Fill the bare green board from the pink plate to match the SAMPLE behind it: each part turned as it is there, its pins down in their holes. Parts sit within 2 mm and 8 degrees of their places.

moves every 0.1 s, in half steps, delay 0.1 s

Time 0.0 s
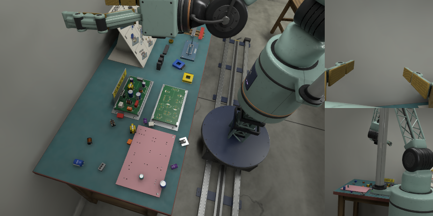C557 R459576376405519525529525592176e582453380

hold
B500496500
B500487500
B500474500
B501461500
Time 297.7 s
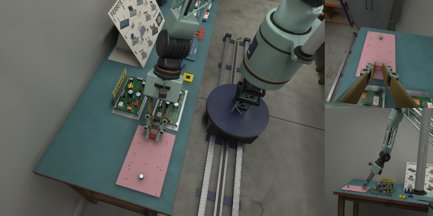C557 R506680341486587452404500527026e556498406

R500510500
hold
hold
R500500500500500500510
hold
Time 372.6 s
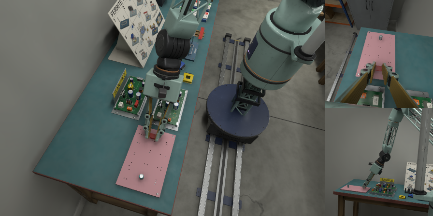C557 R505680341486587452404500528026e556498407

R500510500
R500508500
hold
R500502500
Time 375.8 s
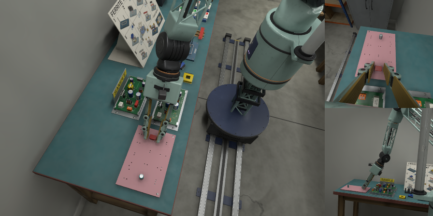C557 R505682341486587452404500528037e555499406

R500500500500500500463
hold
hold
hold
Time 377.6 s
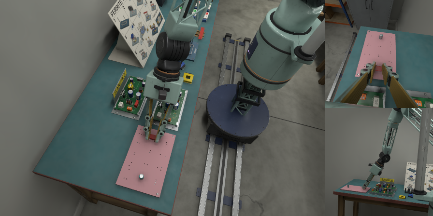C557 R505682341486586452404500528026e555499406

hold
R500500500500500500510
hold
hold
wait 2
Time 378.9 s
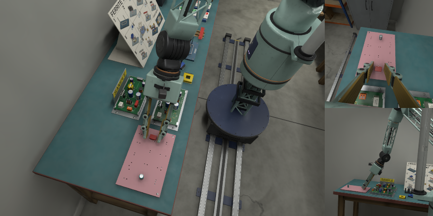C557 R505679341486586451404500528049e556498406

R500490512466496498500
R498494510462496501500
R500500510462498505500
R500502510462500507500
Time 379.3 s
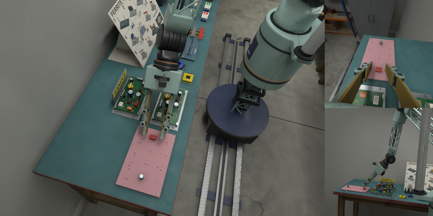C557 R506676343488576436403506525053e549500414

R504502508464502511500
R500504508466504514500
R502506506472504514500
R500506508478504512500
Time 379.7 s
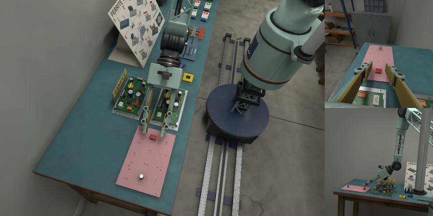C557 R506676344482558421403504525053e539511419

R500504504484502510500
R502506502490502506500
hold
hold
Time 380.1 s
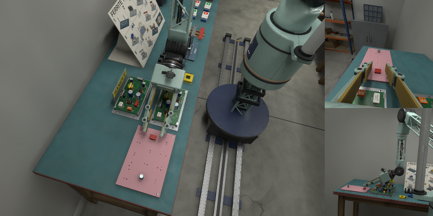C557 R506677345476548415404500527053e534519420

hold
R500502500
hold
hold
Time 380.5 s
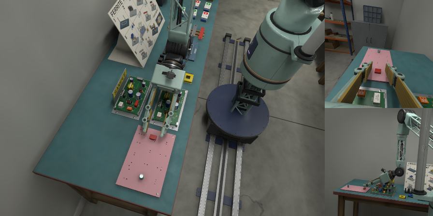C557 R506678345476547415404500527053e533520420

R500508500
R502516502
R502520500
R500516500
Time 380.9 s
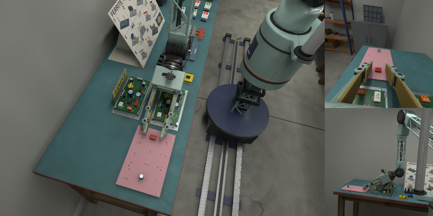C557 R507680346476547415404500527053e533522420

R500512500
R500510500
hold
R500502500
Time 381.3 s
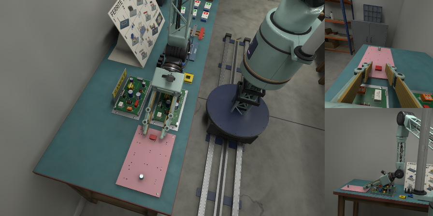C557 R507682345476547415404500527053e531524419

R500500502500500500460
R500500502500500500460
R500500500500500500460
R500500500500500500460
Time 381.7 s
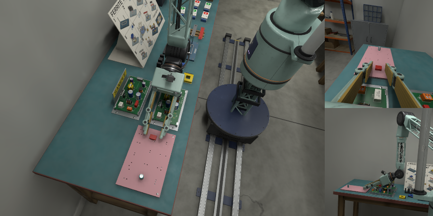C557 R507682346476547415404500527044e531525419

R500500500500500500463
hold
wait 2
R500486500
R500468500
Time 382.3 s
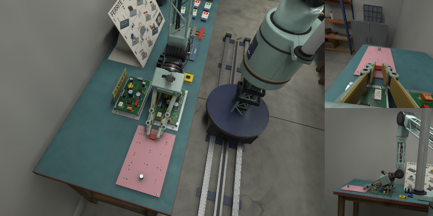C557 R507682346476547415404500527026e531525419

R500436500
R500412498498498500500
R502404496492494492500
R500410492484490482500
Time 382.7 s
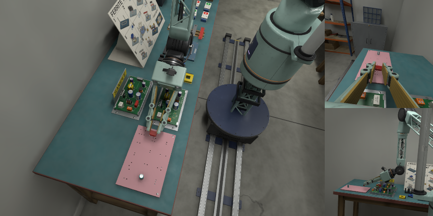C557 R507671345476546415404500527026e536514421

R498432488480484474500
R498450488480480470500
R500466486484476468500
R500472486490474468500
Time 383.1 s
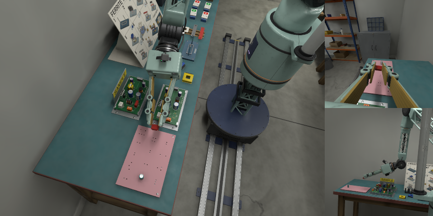C557 R507656343490540409403518519026e539506429

R500480486496472470500
R498484486500472474500
R498486486506472478500
R500488484512472480500
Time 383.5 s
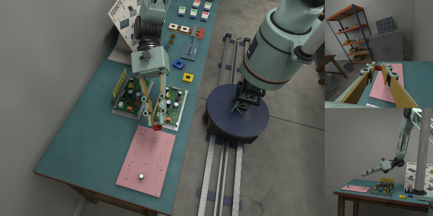C557 R507651340516537408408538500026e535510432

R500490482518472482500
R500492482522472486500
R502494482526474490500
R502494480528476492500
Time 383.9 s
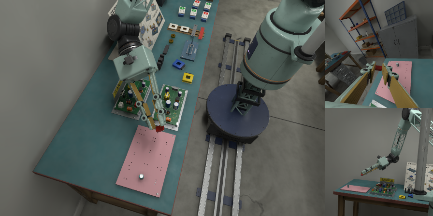C557 R506649337539543419415551486026e534513428

R502496480530480496500
R502498482532482498500
R506500482534484502500
R504500482536484503500
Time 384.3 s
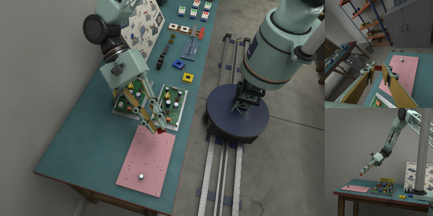C557 R507648334553557437420558485026e537515419

R504500480536486503500
R506502482536488505500
R508506482536490507500
R508506482538492509500
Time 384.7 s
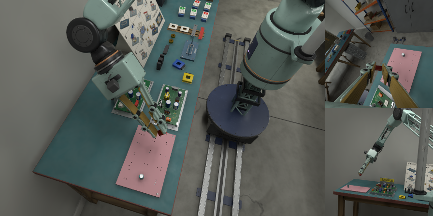C557 R507648330557571459420560492026e541515409

R508508482538494511500
R508508482538494513500
R510510482536496515500
R510512482536496517500
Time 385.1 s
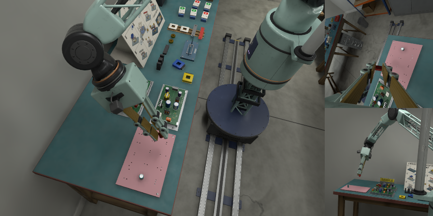C557 R509649327553583482416555504026e547517397

R510514484536498517500
R510516482536498519500
R512518484534500520500
R512520484534500522500
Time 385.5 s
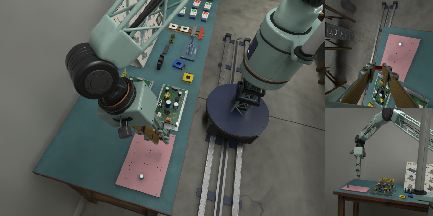C557 R510652323543590504411542515026e554519385

R512524486534500524500
R512528484532500524500
R512536484530500526500
R512544486530500526500
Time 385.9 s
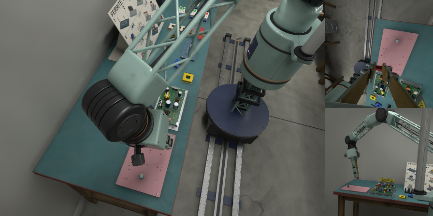C557 R512656320529592525406524524026e562524373

R512564488528500524500
R510580488524500520500
R508584492516498512500
R506570498
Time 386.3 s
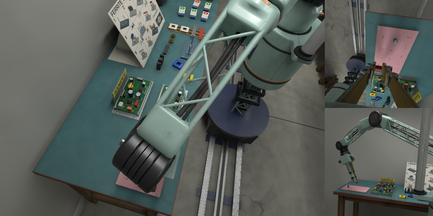C557 R513667318515589542404503527026e568536360

R502546502
R500526502
R502514500
R502506500
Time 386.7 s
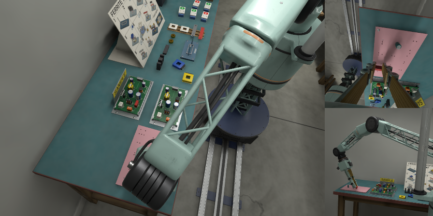C557 R514678317513588546404500527026e568544357

hold
hold
R500504500
R500508500
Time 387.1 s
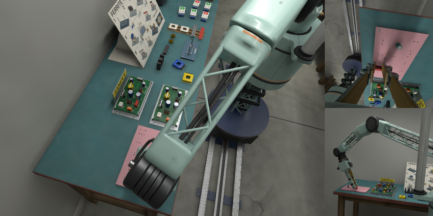C557 R514679317513588545404501527026e568544357

R500510500
R500510500
R500508500
R500506500
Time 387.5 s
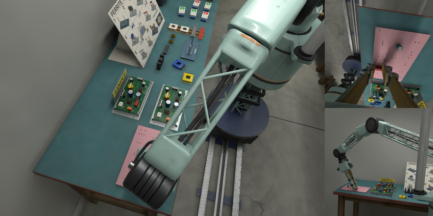C557 R514681317513588545404501527026e568545357

hold
hold
hold
R500502500
R500504500500500500510
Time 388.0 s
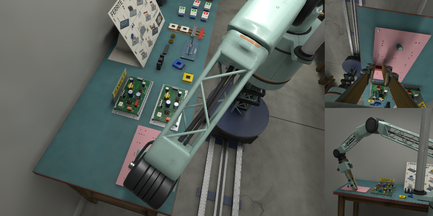C557 R514681317513588545404501527026e567545357

R500504500
R500502500
hold
hold
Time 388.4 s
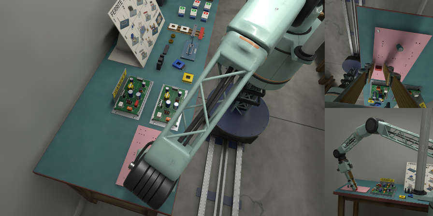C557 R514682317513588545404501527036e567546356

hold
R500486500500498500500
R500472500500492500500
R502468500498480500500
R504478502498468500500
R506486504500460500500
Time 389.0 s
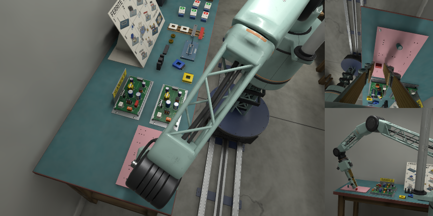C557 R514678317510589545402501520036e569541357

R504488504500458500500
R504492502500460500500
R504492502498460500500
R506494502498460500500
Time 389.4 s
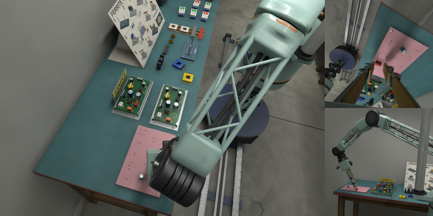C557 R515675318498589546400501492036e575533356

R504494504498460500500
R504496504500460500500
R504496504500460500500
R504496504498460500500
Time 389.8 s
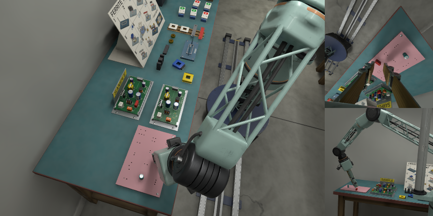C557 R515675319485589542407502464036e581524357

R502496504498460500500
R504496504498460500500
R504498504498460498500
R504498506498460498500
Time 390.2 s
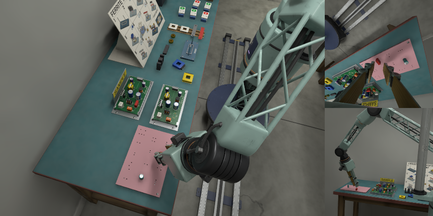C557 R516674320474590536421501439036e586515359

R502500506498460498500
R504502504498460500500
R504502506498460500500
R502502506498460500500
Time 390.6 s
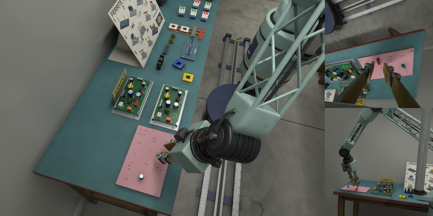C557 R517674321465590526442501419036e589508362

R502502506498462498500
R502506504500468498500
R502504504500474498500
R500506502500484498500
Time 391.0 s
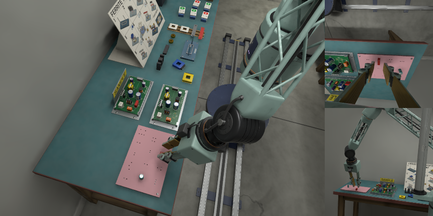C557 R517675322460590515466500406036e590502366

R498504504500492500500
R500504500500496500500
R500504500
hold
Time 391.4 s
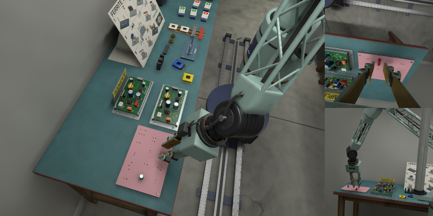C557 R517676322459591511474500403036e590502367

hold
hold
R500508500
R500516500
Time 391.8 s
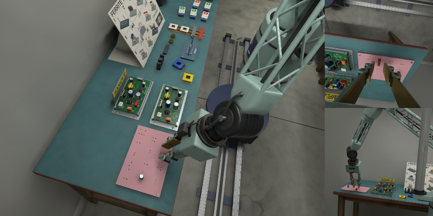C557 R517676322459591511474501403036e590502366

R500520500
R500518500
R500512500498500500500
R500508500
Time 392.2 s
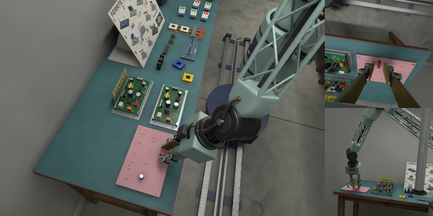C557 R517680322459591512474501404036e589504365

hold
hold
hold
R500500500500500500464
hold
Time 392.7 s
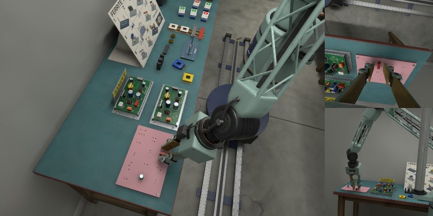C557 R517681322459591511474500403036e589505365

hold
hold
hold
hold
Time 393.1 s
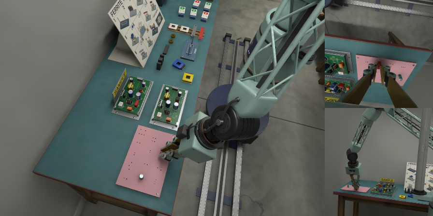C557 R517681322459591511474500403010e589505365

hold
hold
R500486500
R500470504500496500500
R504460516500484496500
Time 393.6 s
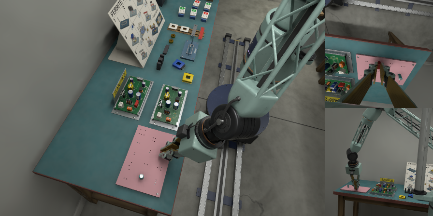C557 R517679322459591511474500403010e589504365

R508466528502472492500
R509474536502464490500
R509480536504464490500
R507486536504464492500
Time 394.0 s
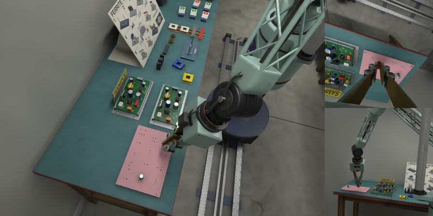C557 R519672328461592503495501400010e589495373

R509490536504464492500
R509490536502464492500
R509492538502464492500
R509496538502464494500
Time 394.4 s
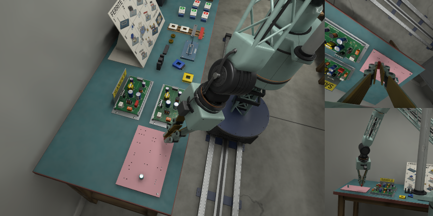C557 R520670335466594496521503402010e588489381

R509496538500462494500
R509498538500462494500
R509498540500462496500
R513500540498464496500
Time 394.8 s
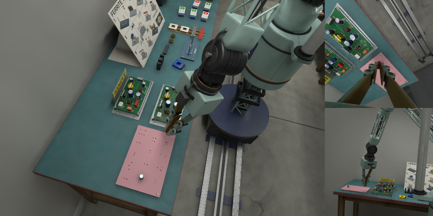C557 R522669342471595487546502411010e584484390

R511502540498464498500
R511504542498462498500
R513506542496462498500
R513506542496464500500
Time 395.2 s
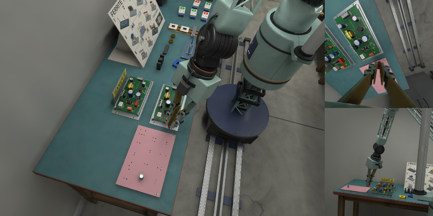C557 R524669350476595479568501427010e580481398

R519512546496464500500
R507504538492464504500
R515516546494460504500
R519516548494462500500
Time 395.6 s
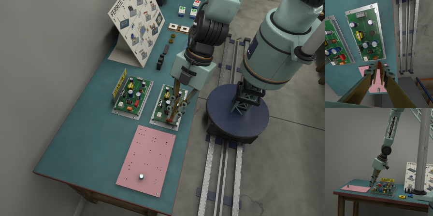C557 R525669358481593469584500446010e575479407

R511516540492464502500
R513520536492470502500
R508520528494476502500
R504518518498486502500
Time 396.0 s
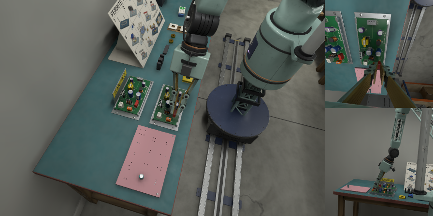C557 R528672366487591461595500468010e567481415

R504516512500492500500
R502510504
hold
R500500500
